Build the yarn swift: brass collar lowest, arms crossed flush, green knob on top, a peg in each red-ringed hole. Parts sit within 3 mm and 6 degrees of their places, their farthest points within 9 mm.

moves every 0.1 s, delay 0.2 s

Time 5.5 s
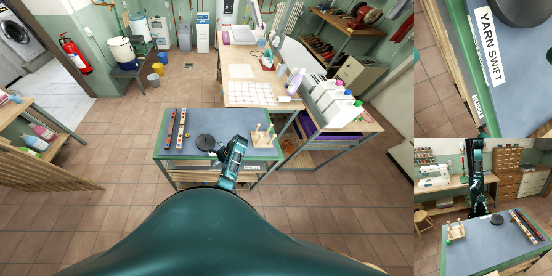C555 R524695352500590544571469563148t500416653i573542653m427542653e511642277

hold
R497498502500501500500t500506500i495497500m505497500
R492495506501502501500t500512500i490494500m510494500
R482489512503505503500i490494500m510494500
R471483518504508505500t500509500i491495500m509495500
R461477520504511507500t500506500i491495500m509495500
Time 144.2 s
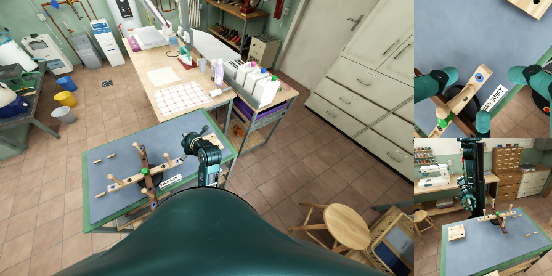C555 R477648336471590531541541419064t500460652i535520653m465520652e498649256

hold
hold
hold
hold
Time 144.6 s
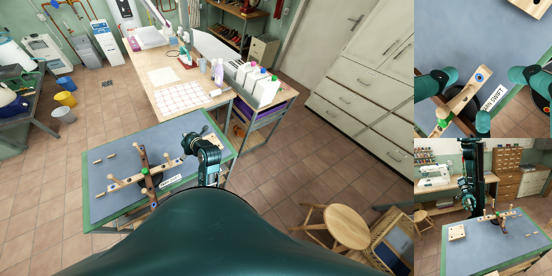C555 R477648336471590531541541419064t500460652i535520653m465520652e498649256

hold
hold
hold
hold
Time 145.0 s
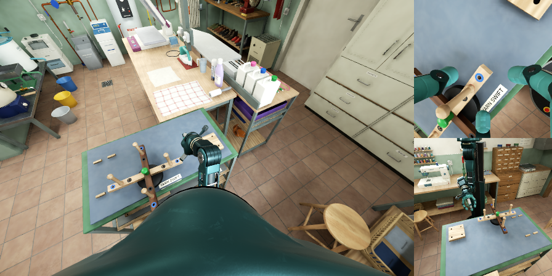C555 R477648336471590531541541419064t500460652i535520653m465520652e498649256

done
